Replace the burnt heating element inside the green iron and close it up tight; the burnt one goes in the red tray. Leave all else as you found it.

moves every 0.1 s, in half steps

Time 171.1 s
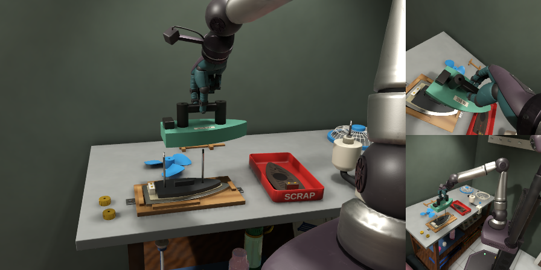C519 R496553454500600500474500597016t515532624i523564625m506563625r490542556l478541551e568465376

R431502413e473494479
R451512438e481498493
R471522461e485502507
R488526481e492502513
hold
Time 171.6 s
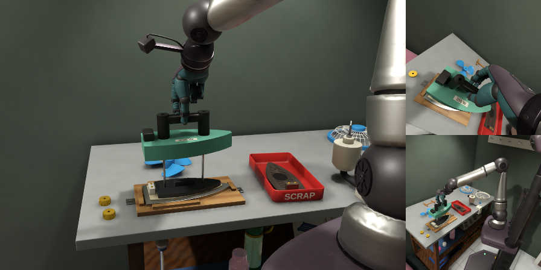C519 R488556444500600500474501597016t515532624i523564625m506563625r490542556l478541551e564465375

R501506497
hold
hold
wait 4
Rt501524491m500486494r499501500
hold
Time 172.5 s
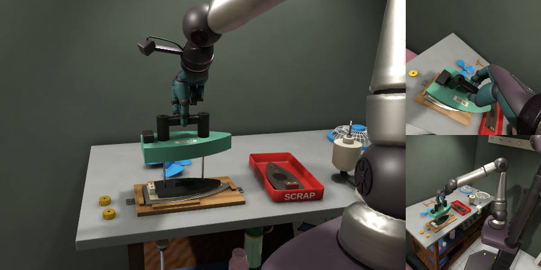C519 R488557444500600499474501597016t515532624i523564625m506563625r490543556l478541551e564465375

hold
hold
hold
R504498501
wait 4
R502502499501500502500
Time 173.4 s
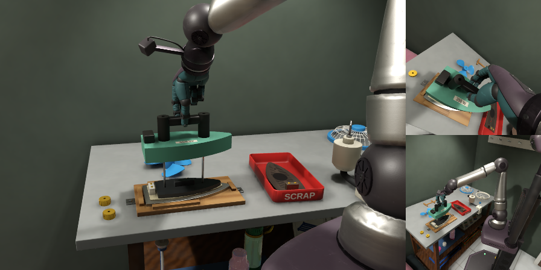C519 R488557444500600499474501597016t515532624i523564625m506563625r490543556l478541551e564465375

R502504499
R502508499
R502508499501500502500
R502508499
R502506499
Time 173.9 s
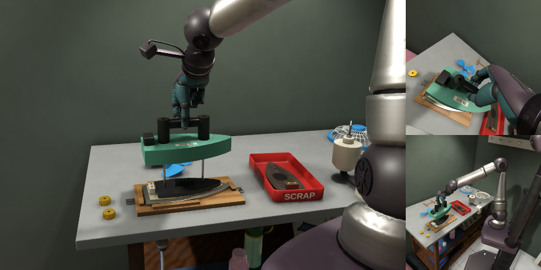C519 R488559444499600500474500597016t515532624i523564625m506563625r490543556l478541551e564465376

R502506499
R502508499
R504508499
R504508499
hold
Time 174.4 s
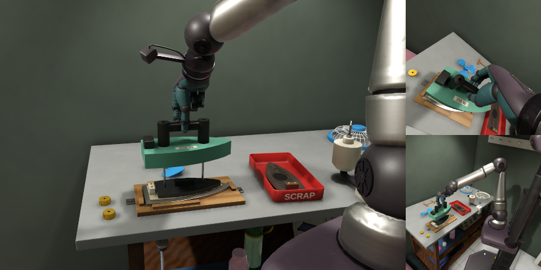C519 R488561444499600500474500597016t515532624i523564625m506563625r490543556l478541551e563465377

R501502497
hold
hold
hold
R502510499
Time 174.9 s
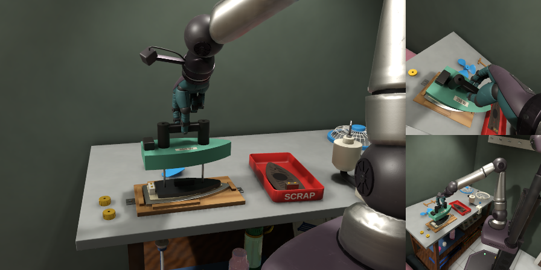C519 R488561444499600500474500597016t515532624i523564625m506563625r490543556l478541551e563465377

R502526499
R502546499498500501500
R502560499
R501568497
R501570497e480520544
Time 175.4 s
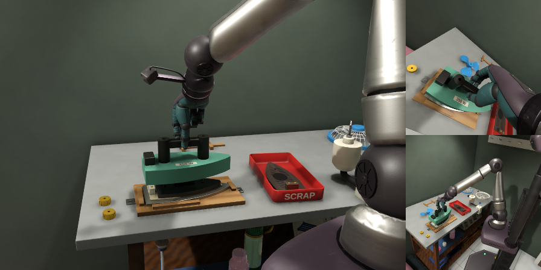C519 R488571444499600499474501597016t515532624i523564625m506563625r490543556l478541551e560467383

R501560497
R502548499
R504534499
R501524497t501518494i499491497m499489495
R502514499t500506498i500497499m500496498
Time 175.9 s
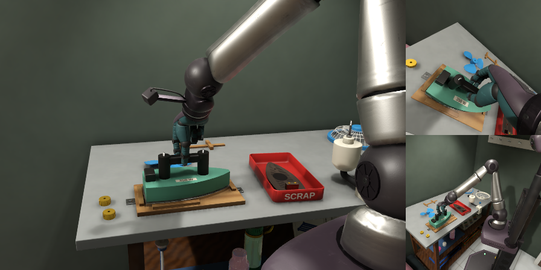C519 R488581444499600499474501597017t515532624i524564625m506563625r490543556l478541551e557470389

R502508499t500499500i500501500m500501500
Rt500497500i500504500m500503500
Rt500496500i500505500m500505500
Rt500491500i500508500m500508500r500498503l500499501
Rt500493500i500504500m500505500r500499503l501498505
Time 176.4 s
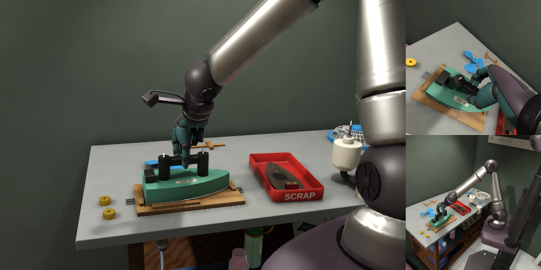C519 R488582444499600499474501597032t515524625i524571625m506571625r490542558l478541552e557470389

Rt500496500r500498507l500499504
Rl500499503
R502490499r500500503l500500502
R502474499r500500502
R497454499500492500500t500499500i500501500m500501500r500500502l501500502
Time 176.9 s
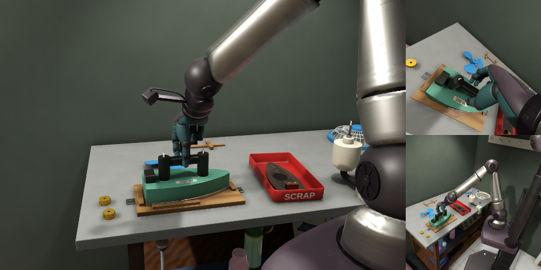C519 R488580444499600499474501597035t515522625i524571625m506572625r490541564l478540557e557470389

R491436497500480500500
R473432494501460502500r500500502l501500502
R448446489501436502500e545508517
R417464484501418502500e546532565
R393482479503406501500l500500501e536560610
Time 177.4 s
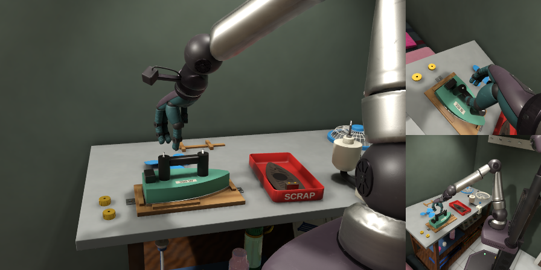C519 R478570442499600498441501581036t515521625i524572625m506573625r490541566l479539559e564470389

R375490476503402501500
R366494475503400501500
R366502475501402502500
R373516475501402502500
R390542476501400504500e447678632
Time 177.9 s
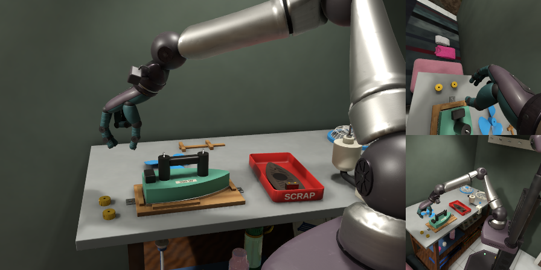C519 R451570437500600499403501524036t515521625i524572625m506573625r490541566l478539560e564492418

R416572480503400503500e442688610
R446594488503400503500e443688587
R472604492503400501500e444678562
R488594495501410502500
R497576497501428502500
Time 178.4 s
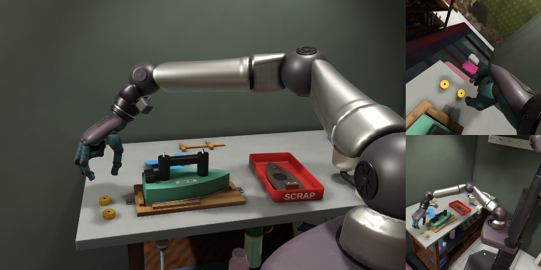C519 R442589436500600499409500458036t515521625i524572625m506573625r490541566l478539560e553528435

R501550497501452502500
hold
hold
R501502497500496500500
hold
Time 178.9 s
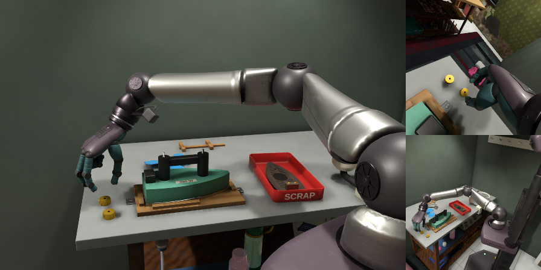C519 R442593435500600500417500444036t515521625i524572625m506573625r490541566l478539560e549536436

hold
R502498499
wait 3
R502510499
R502524499
R502540499502502499500
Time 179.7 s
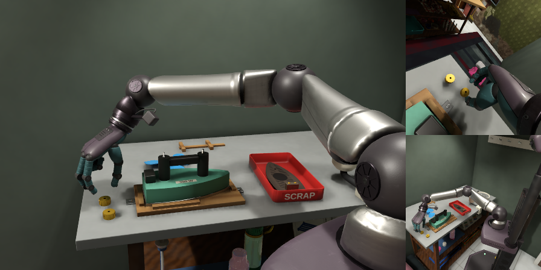C519 R441596435500600500417500444036t515521625i524572625m506573625r490541566l478539560e549537436

R504548499t500506500i500496500m500495500
R504544499
R502534499i500496500m500495500
R502522499t500505500i500496500m500495500
Rt500504500i500496500m500495500
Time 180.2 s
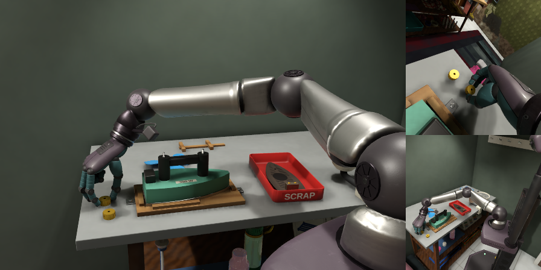C519 R442603435500600500417500445023t515528625i524567625m506565625r490541566l478539560e548540437

Rt500505500i500496500m500495500
Rt500499500i500495500m500495500
Rt500503499i500499500m500498499
Rt501510497i499497499m500496498r500500498l501500498
Rt502518495i499495498m500495497r500500497
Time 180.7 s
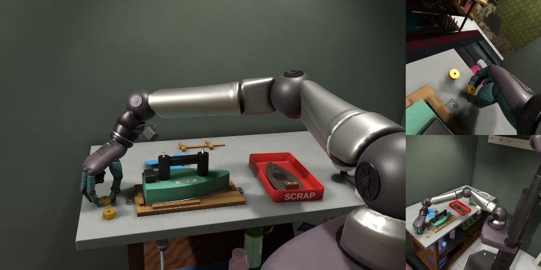C519 R442604435500600500417500444018t515530624i524564625m506563625r490541565l479539559e548540437

Rt502519494i499493498m500493497l501500497
R502490499i499492498m500492497r500500497e498504501
R502476499r500500497l501500498e500498500
R504454499504490507500t501516495r500500497l500500498
R506430498514472517500r500500497l500500498
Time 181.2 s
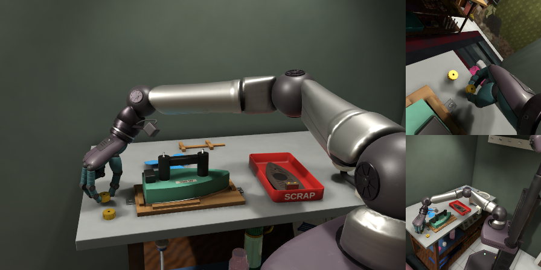C519 R442600436498600502418500442017t515532624i524565625m507563625r490540561l479539555e549540437

R509404495525444526500
R511386495537412530500r500501497l500501498e495478497
R520376498541392523500e479472492
R534376502539388511500e456456486
R554386506533394498500i499491497r500501498l500501498e457444482
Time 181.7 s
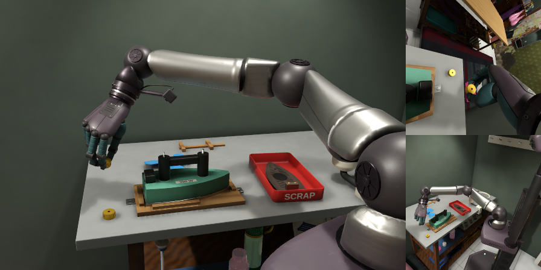C519 R445577436477596517468509406017t515532624i524565625m507563625r490541558l478540553e548534436

R579402511530404489500e476442482
R601426515524416482500e500450487
R619452519518426478500r500501499e520456492
R620474521506438473500e518450490
R610488522493448464500e500454485
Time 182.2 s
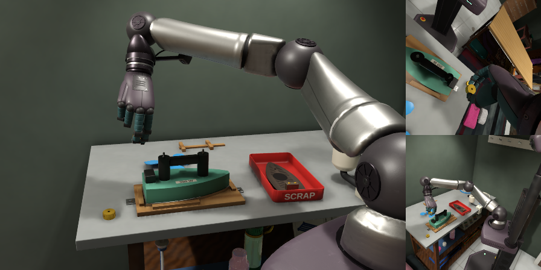C519 R465565439479596517524522405017t515531624i524564625m507563625r490543556l478541551e549524433

R588494519482462462500e477454480
R559498513479476467500e461458476
R535502506478486471500e451444465
R525500505483494478500e441424451
R516496505487498485500e449428451
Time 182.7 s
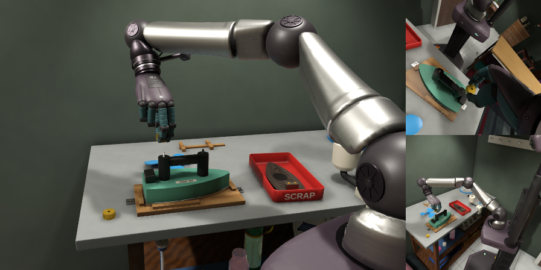C519 R476565441498600501541502409017t515531624i524564625m507563625r490543556l478541551e542513428

hold
R508494504
hold
hold
hold
R501498497
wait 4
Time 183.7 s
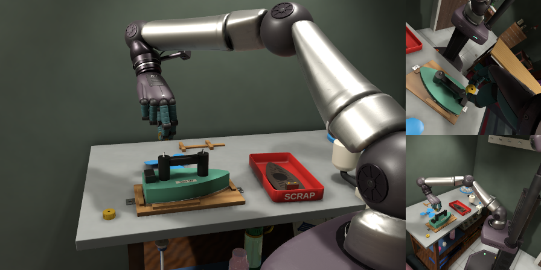C519 R477565442500600499541499409017t515531624i524564625m507563625r490543556l478541551e539507424

R502502499t503516495l500501500
R502506499
R501512497
R501514497
R501514497
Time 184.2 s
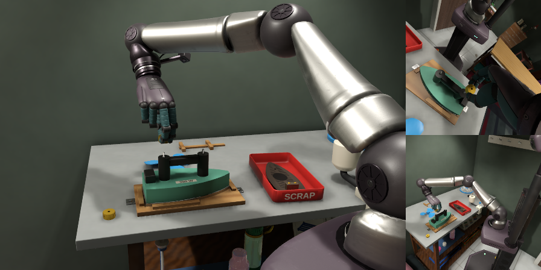C519 R477567442500600499541499409017t516531624i524564625m507562625r490543556l478542551e539507424

R499514498
R499514498502500499500
R499514498
R501512497
R501512497
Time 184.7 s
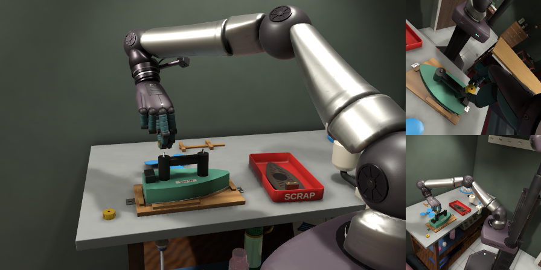C519 R476570441500600500541500409017t516531624i524564625m507562625r490543556l478542551e538508424

R502512499
R502514499
R502514499
R502514499
R502514499
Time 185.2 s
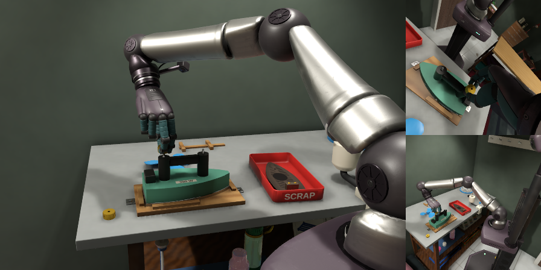C519 R476573441500600500541500409017t516531624i524564625m507562625r490543556l478542551e538509425

R502514499
R502514499
R502512499
R502508499
Rt501516495
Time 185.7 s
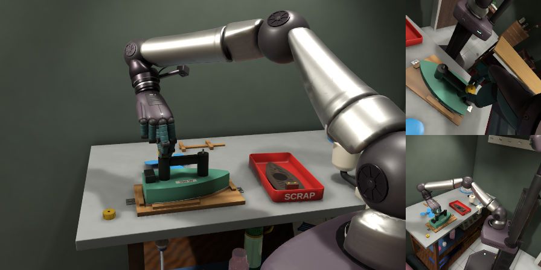C519 R476575442500600500541500409017t516531624i524564625m507562625r490543556l478542551e538510425

R502498499
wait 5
R505498496501514502500
R507498496501534502500t500514496i498492498m499493497
R509498495501572502500i498493498m499494497
R507498496501606502500t501514496
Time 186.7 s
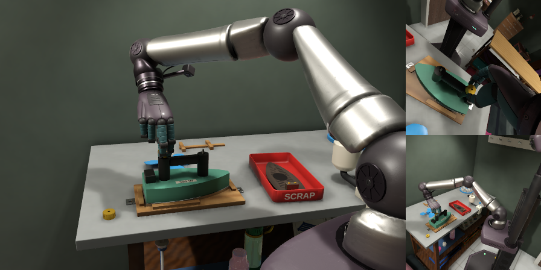C519 R476575442500600501525501403017t514530624i524563625m506562625r490543556l478542551e542509426

R505498496498630501500i499495498m500495498
R503498497498642501500t503514496
R503498497496648501500
R503498497497648503500t504514496
R503498497499650503500
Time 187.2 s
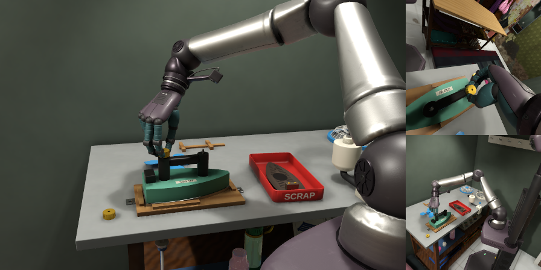C519 R477575441500600501436501423017t513530624i523563624m506562625r490543556l478542551e562495420

R503498497499648503500
R503498497499648503500
R503500497499646503500
R503500497501632502500t505513497
R503500497501614502500
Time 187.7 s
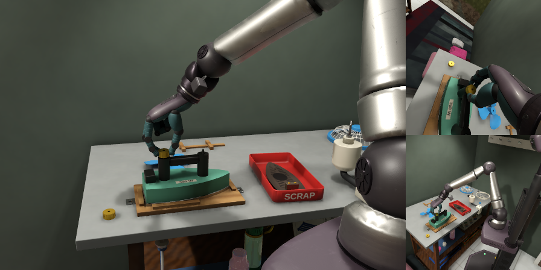C519 R477575441501600500401501514017t513531624i523563625m506563625r490543556l478542551e564475399

R503500497501600502500
R503498497501588502500e413460395
R503498495501576502500
R501498496501566502500e421484416
R501498496500562500500e422492419
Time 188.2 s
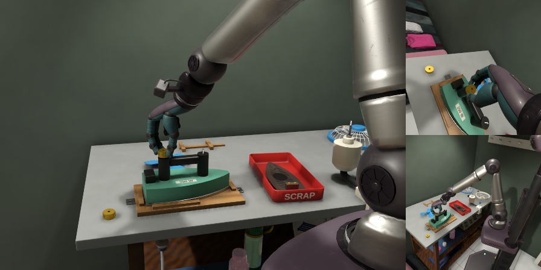C519 R477575441500600500427500568017t515531624i524564625m506563625r490543556l478542551e548467378

R501498497500562500500
R501498497502566499500e422504424
R501498497502574499500e424510430
R501498497502578499500
R501498497502590499500
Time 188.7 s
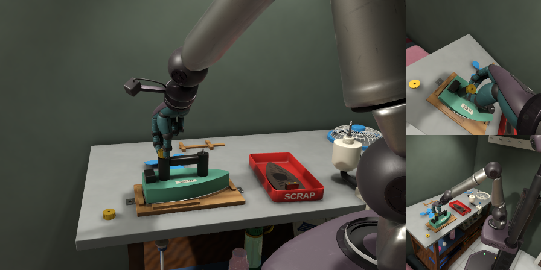C519 R477575441499600499466501594017t515531624i524564625m506563625r490543556l478542551e533467364

R502498499502608499500
R502498499502628499500
R502498499502640499500
R502498499502646499500t501513496
R502498499501648497500
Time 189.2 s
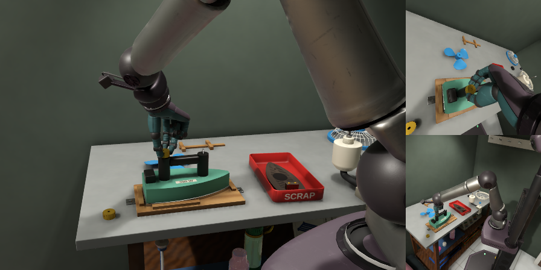C519 R477575441499600500540501592018t516530625i524564625m506562625r490543556l478542551e513477356

R501500497499648498500
R501500497499648498500
R503500497497648499500
R504500499497648499500
R504500499497634499500t501508498i500497499m500497499
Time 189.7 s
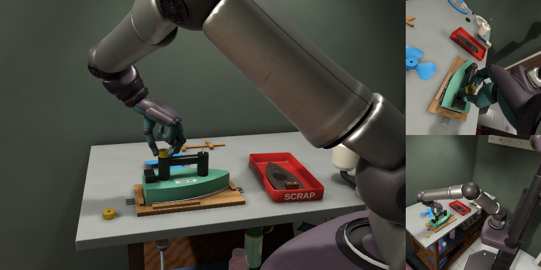C519 R476575441499600501600501502017t515530624i523563625m506562625r490543556l478542551e496495368

R504500499497602499500t500501500i500499500m500499500
R504498499497566499500t500498500i500502500m500502500
R503498497498534501500t501497500i500504500m500504500
Rt501497500i500505500m500505500
Ri500502500
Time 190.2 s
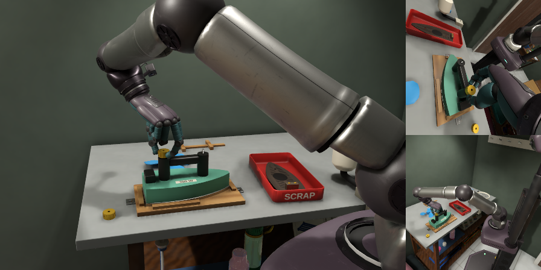C519 R477575441500600501590500456025t514526625i524567625m506566625r490543556l478542551e495501378

Rt501498500
Rt501499500i500499500
Ri500500501m500501500r500500503l501498502
R503500501500488500500i500501501r500499504l500499502
R503498501498472501500m500502500r500498507l500499504
R503498501498436501500i500501500m500501500l500499503
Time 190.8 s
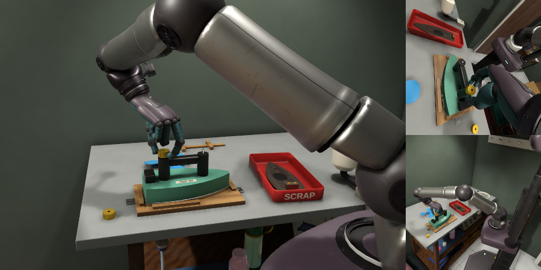C519 R477575441500600500592501460029t515524625i524568625m506569625r490541560l478541553e495501377

R503498501500400500500i500501500r500501503l501498504
R504498499502374499500r500500502l501498503e527434420
R504496499502360499500r500500502l501499504
R504496499502354499500r500499502l500500502
R502498499502352499500
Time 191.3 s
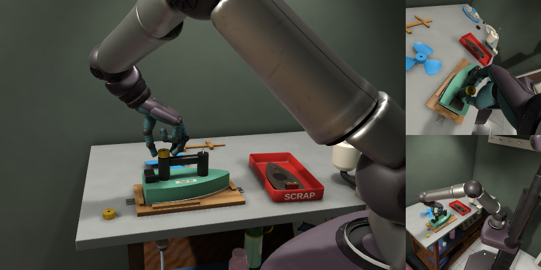C519 R477575442499600500592501540030t515524625i524569625m506569625r490541565l479539559e501488363

R501498497502350499500
R501498497502352499500l500500501
R501498497500352500500
R501500496501354502500
R503498495501370502500
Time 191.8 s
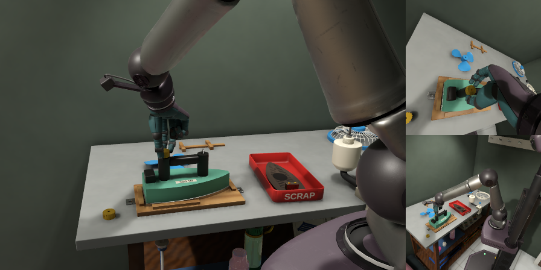C519 R477576442500600498513502599030t515524625i524569625m506569625r490541566l478539560e521472358

R503498497503392503500
R501496497503410503500
R502496499503420503500e577482560
R503496501501428502500
R505494503501432502500e576494570
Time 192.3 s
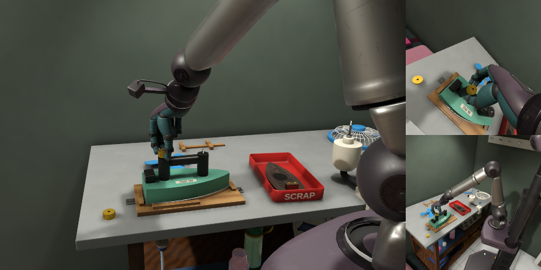C519 R477576441501600499448501585030t515524625i524569625m506569625r490541566l478539560e538467369

R505496503501436502500
R503494501501436502500
R502496499501434502500e579516580
R502496499501424502500
R502496499501414502500
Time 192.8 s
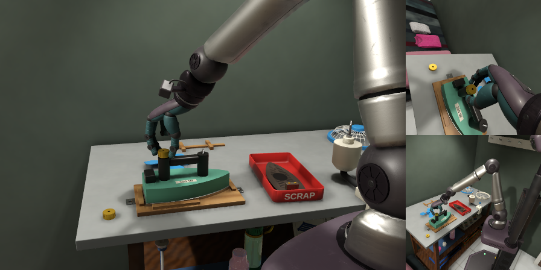C519 R477576441501600499415501553030t515524625i524569625m506569625r490541566l478539560e554468385

R503494501501400504500
R503494501499384504500e580576624
R503494501499368504500
R503496501499358503500
R503498501499354503500
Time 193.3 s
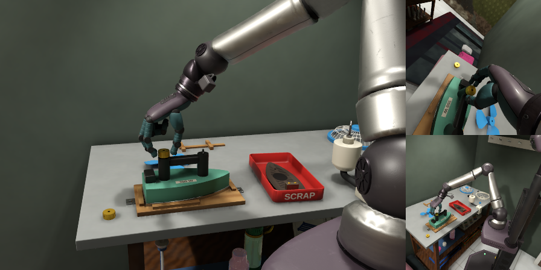C519 R476575441500600500403500475030t515524625i524569625m506569625r490541566l478539560e568483409

R504502501500352500500
R504502499500352500500
R504504499500352500500
R504504499499352498500
R504504499501352497500
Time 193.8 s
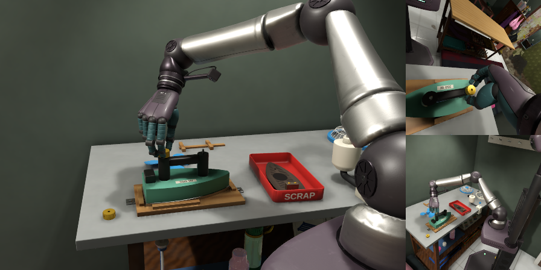C519 R477575442498600500472500404030t515524625i524569625m506569625r490541566l478539560e555503425

R501502497501364497500t500506500i500495500m500495500
R501500496501394496500
R501500497501430496500t500506500i500495500m500495500
R501500497t500501500i500494500m500495500
R501500497501484497500m500495500
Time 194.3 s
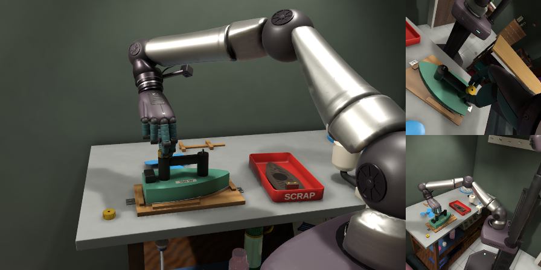C519 R477575442499600499540500408020t516528625i524563626m506564625r490541566l478539560e539510426

Rt499504499i500499500m500499500
Rt499511497i499498499m500499499r500500499l501501499
Rt500516496i499496498m500497498r500500497l501500497
Rt500516495i499494497m500495497l501500497
R501500497501510497500t500515496r500500497l501500497
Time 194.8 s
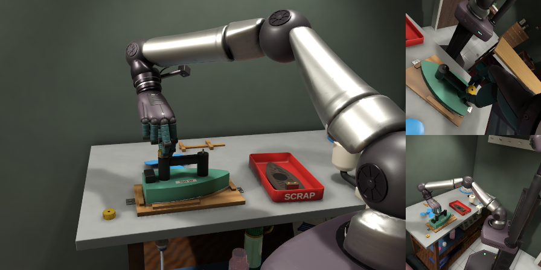C519 R477575442500600500542500409018t516529625i524562625m507563625r490540563l479539557e539510425

R501500496501524497500i499494498r500500497l501500497
R501500496502558499500
R501500496500596500500r500500497l500500498
R501500497500626500500
R501498497500642500500r499501497l500500498
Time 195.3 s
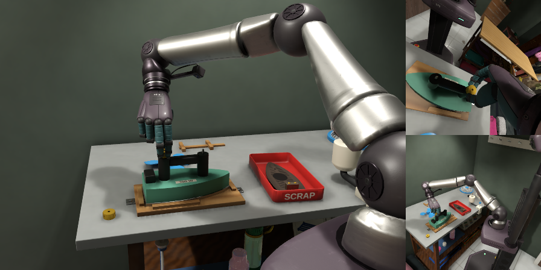C519 R477575442501600501498501400018t516530625i524562625m507563624r491540559l479539554e547506426

R501498497501646502500
R501498497501648502500t501511497i499496499m499496499l500501498
R499498498501648502500i499497499r500501498
R500500500501648502500l500501499
R500500500501646502500t502513497i499496499m500495499r500501499l500501499
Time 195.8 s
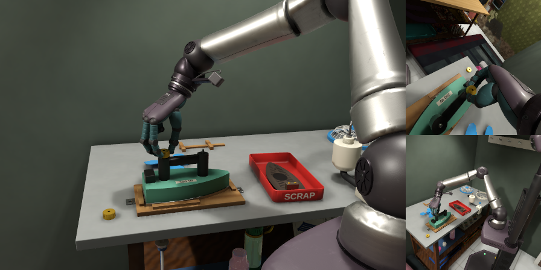C519 R477575441502600500413502450018t515529625i523562625m506563625r490542556l479540552e566488414

R500500500501646502500t502514496m500495498r500502499
R502500499503634501500t502515496i499495499m500494498l500501500
R503500501503618501500l500501500
R503500501504604501500t503514496
R503500501503590501500e415458397
